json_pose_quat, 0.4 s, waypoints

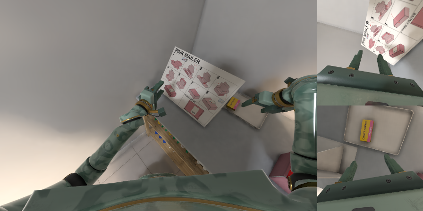R 397 -490 933, 34 -7 -94, -40 -91 -8, 80. L 497 -44 1003, 82 -58 -5, -6 -1 -100, 44. Base. Camera 141 -5 1356, 58 -4 -81, -8 -100 0
{"right": {"position": [0.397, -0.490, 0.933], "rotation": [0.001, -0.962, 0.210, -0.177], "gripper": 0.080}, "left": {"position": [0.497, -0.044, 1.003], "rotation": [0.305, -0.346, 0.635, -0.620], "gripper": 0.044}, "base": [0.000, 0.000, 0.000]}

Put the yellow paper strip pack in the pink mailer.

{"right": {"position": [0.453, -0.535, 0.893], "rotation": [-0.009, -0.943, 0.318, -0.095]}}
